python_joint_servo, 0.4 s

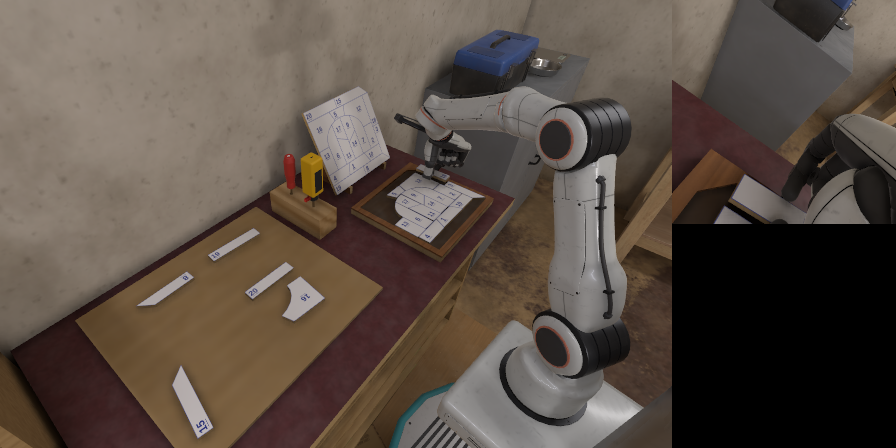R joints 23 22 95 -56 58 68, 614 -345 38, 2 2 -100, 13 -99 -1, 11, tips 24 43 155, 25 87 156, 9 64 89, -15 60 80, -31 60 72. Torso joints 408. Base. Camera 80 575 744, 54 -50 -67, -68 -74 1
arm.servo_j([0.407, 0.388, 1.650, -0.982, 1.011, 1.179])
arm.gripper.move(0.011)
arm.move_thumb(0.024, 0.043, 0.155)
arm.move_index(0.025, 0.087, 0.156)
arm.move_middle(0.009, 0.064, 0.089)
arm.move_ring(-0.015, 0.060, 0.080)
arm.move_little(-0.031, 0.060, 0.072)
torso.move(0.408)
base.move(0.000, 0.000, 0.000)

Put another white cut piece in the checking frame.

arm.servo_j([0.403, 0.386, 1.657, -0.992, 1.004, 1.199])
arm.gripper.move(0.000)
arm.move_thumb(0.026, 0.057, 0.149)
arm.move_index(0.027, 0.076, 0.151)
arm.move_ring(-0.015, 0.061, 0.080)
arm.move_little(-0.031, 0.059, 0.072)
